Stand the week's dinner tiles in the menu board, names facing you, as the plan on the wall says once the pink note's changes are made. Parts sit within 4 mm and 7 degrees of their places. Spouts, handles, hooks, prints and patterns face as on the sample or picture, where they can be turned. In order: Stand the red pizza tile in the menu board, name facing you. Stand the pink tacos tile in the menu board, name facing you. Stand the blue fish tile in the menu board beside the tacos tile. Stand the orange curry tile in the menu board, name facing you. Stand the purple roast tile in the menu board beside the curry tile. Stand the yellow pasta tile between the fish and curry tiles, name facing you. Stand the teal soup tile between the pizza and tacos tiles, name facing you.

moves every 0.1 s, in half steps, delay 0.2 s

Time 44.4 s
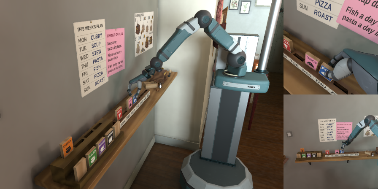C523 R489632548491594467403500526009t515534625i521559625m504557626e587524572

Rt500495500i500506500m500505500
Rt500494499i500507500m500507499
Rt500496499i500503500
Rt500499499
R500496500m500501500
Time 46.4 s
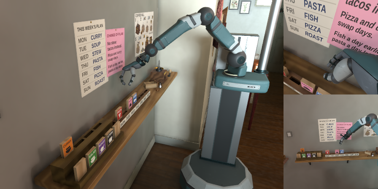C523 R479611548485590460406500535021t515529624i521565625m504565625e590520574

B519500500
B527500500
B534500500
B541500500
B548500500
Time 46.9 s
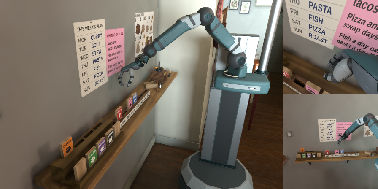C523 R476611539485590460406499535021t515529624i521565625m504565625e586520563

B553500499
B558500499
B562500499
B566500500
B569500500
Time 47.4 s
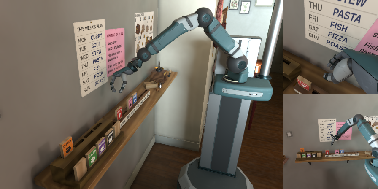C523 R466611513485590460406500535021t515529624i521565625m504565625e576520536

B571500500
B572500499
B572500499
B571500500
B570500500
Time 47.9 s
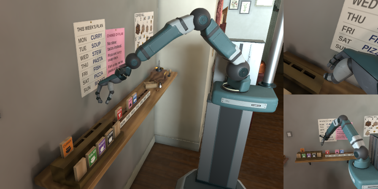C523 R451611474485590460406500535021t515529624i521565625m504565625e563520500

B568500500
B565500499
B560500499
B555500500
B550500500
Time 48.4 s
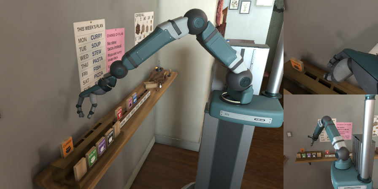C523 R440611444485590460406500535021t515529624i521565625m504565625e550520467

B544500500
B537500500
B529500500
B522500500
B515500500
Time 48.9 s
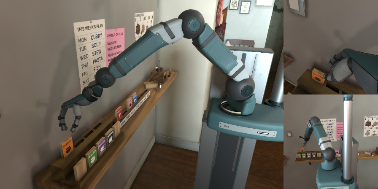C523 R431611421485590460406500535021t515529624i521565625m504565625e542520446

hold
hold
hold
hold
hold
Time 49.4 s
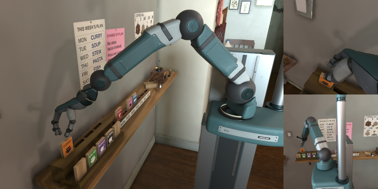C523 R429611417485590460406500535021t515529624i521565625m504565625e541520442

R504514505
R509530509501500497500
R507540506
R503542501500500500500
R503540501t500504500i500498500m500499500
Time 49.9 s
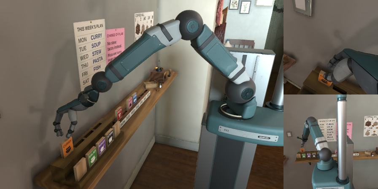C523 R431616418486591461406500535021t515529624i521565625m504565625e539521442

R501534502i500496500m500496500
R500522500t500504500m500495500
R500510500t500504500i500496500m500495500
R500502500i500496500m500495500
Rt500503500i500496500m500495500
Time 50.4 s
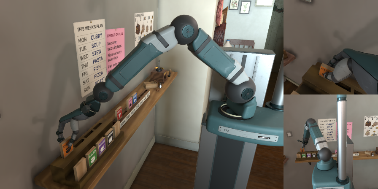C523 R431624418485591461406500535014t515533624i521561625m504561625e537524442

R500500500t500499500i500495500m500495500
Rt500502500i500499500m500500499
Rt500506498i499498499m500500499
Rt501510497i499498498m500500499
R500498500m500498499
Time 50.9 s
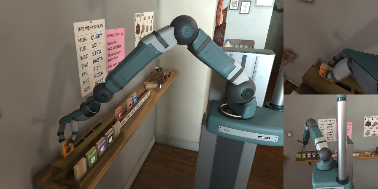C523 R431624418485591461406500535010t515533625i521558626m504558625e537524442

R500484500i500495498m500496499
R500468500
R500454500
R505446502t500507498m500497499
R524442504
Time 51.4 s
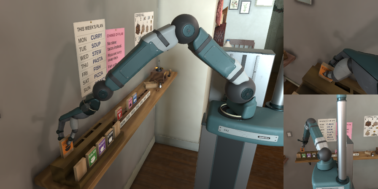C523 R431619418485591461406500535008t515535624i521558625m504558625e539522442

R544448510
R549466510
R539486508500500500500
R521498503
R507500501
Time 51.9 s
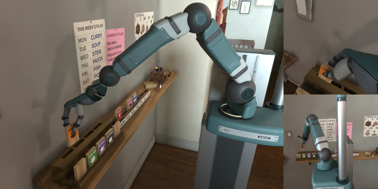C523 R440607420484591461407499536008t515535624i521558625m504558625e549513444

hold
hold
B498500500
B494500500
B487500500
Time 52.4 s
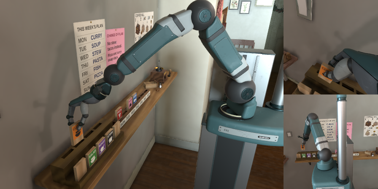C523 R441607420485591461407500536008t515535624i521558625m504558625e550512444

B480500500
B473500500
B467500500
B461500500
B455500500
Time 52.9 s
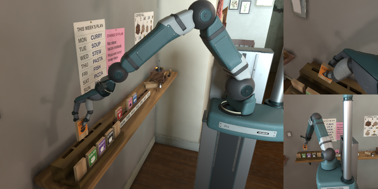C523 R445607431485591461407500536008t515535624i521558625m504558625e554512455

B449500499
B445500499
B441500500
B437500500
B433500500
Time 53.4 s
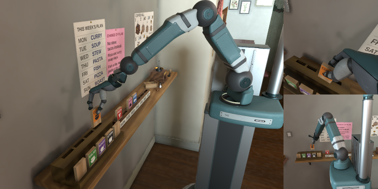C523 R456607461485591461407500536008t515535624i521558625m504558625e564512481

B430500499
B429500499
B428500499
B426500500
B426500500
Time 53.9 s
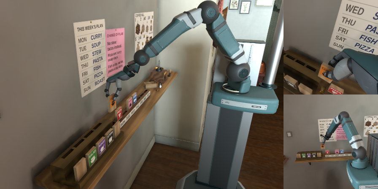C523 R468607493485591461407500536008t515535624i521558625m504558625e577512517

B427500500
B429500500
B430500500
B433500499
B436500499
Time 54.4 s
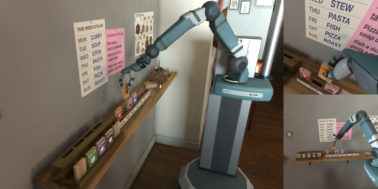C523 R483607533485591461407500536008t515535624i521558625m504558625e591512553

Rm500496498 B441500499
B445500500
B449500500
B454500500
B460500500
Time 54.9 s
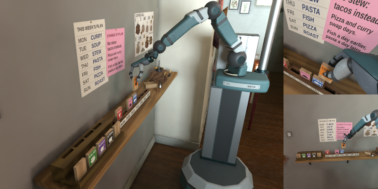C523 R493607559485591461407500536008t515535624i521558625m504558625e602512582

B466500500
B472500500
B479500500
B487500500
B493500500
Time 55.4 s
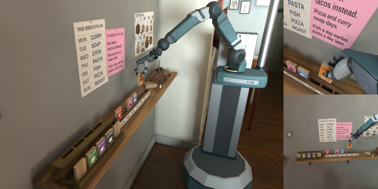C523 R500607576485591461407500536008t515535624i521558625m504557625e609512599

hold
hold
hold
R500502500
R503508507506494499500t499506499i500496500m501497499
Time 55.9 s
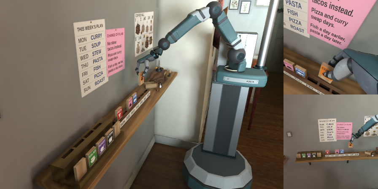C523 R500607577485591461407500536008t515535624i521558625m504557625e609512600

R506518513511490499500t499505499i500497500
R506530513510492498500t499505499
R504542509506496499500t499505499m500497499
R502554504t499504499i500498499
R501562502m500498499
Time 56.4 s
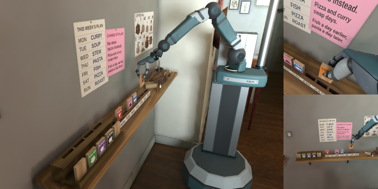C523 R501615580487593466405498531009t515534625i521558626m504558625e607514601

R500554500
R500538500
R500520500t500504499
hold
Ri499499500
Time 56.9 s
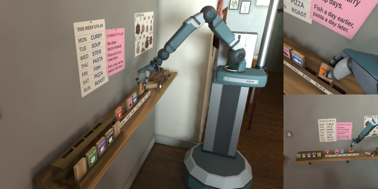C523 R501626580487593466405498531009t514534625i522558625m504558625e601519600

hold
hold
R499500503497506497500
R500502504491510495500
R500504504494508496500
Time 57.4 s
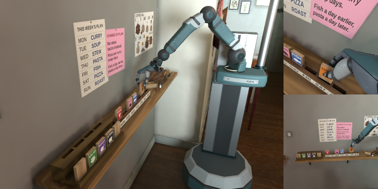C523 R501626580487593465405499532009t514534625i521559626m504558625e601519600

R501506502
R500510500
R500514500
R501516502
R502518504
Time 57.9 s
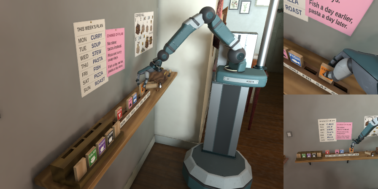C523 R501628580488592463407502536009t514534625i521558626m504558625e600520600

R502518504
R501516502
hold
hold
hold
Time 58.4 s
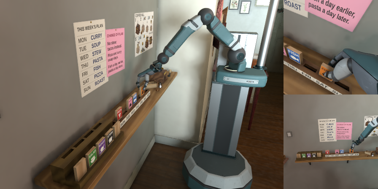C523 R501632581488592463407502536009t514534625i521558626m504558625e598522600

R500500500t501503499m500499499
Rt500501500i500499500m500499500
Rt500499500i500501500m500501500
Rt500497500i500503500m500503500
Rt500495500i500506500m500505500
Rt500494500i500506500m500506500
Rt500497500
Rt501499500m500502500
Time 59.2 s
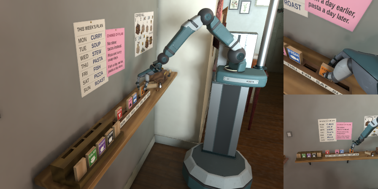C523 R501632581488592463407502536020t514529625i521564626m504564625e598522600

R500496500
R500480500
R503460501
R514446507
R528442513502500499500
